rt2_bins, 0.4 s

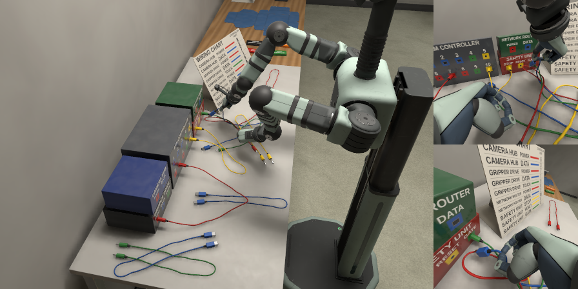R 583 -246 887, 52 15 -84, -6 -98 -21, 0, tips 15 30 91, 16 42 92, 6 38 53, -8 36 47. L 448 -106 861, 13 -64 -76, -98 -21 1, 0, tips 14 -33 90, 16 -42 91, 6 -36 58, -8 -35 51. Base. Camera 293 1127 1867, 17 -74 -65, -98 -21 -1

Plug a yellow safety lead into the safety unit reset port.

0 128 128 128 128 128 128 255 128 128 128 128 128 128 128 128 128 128 128 128 139 87 118 128 128 128 255 128 128 128 128 127 128 128 128 128 128 128 128 128 128 128
